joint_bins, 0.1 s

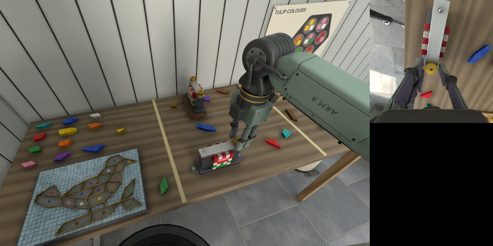R joints 110 104 -69 121 -66 100 98, 488 -268 105, 0 0 -100, 99 15 0, 32. Torso joints 614. Base. Camera 233 -24 486, 67 -21 -71, -30 -95 0

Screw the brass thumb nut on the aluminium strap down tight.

128 128 128 128 128 129 86 68 128 128 128 128
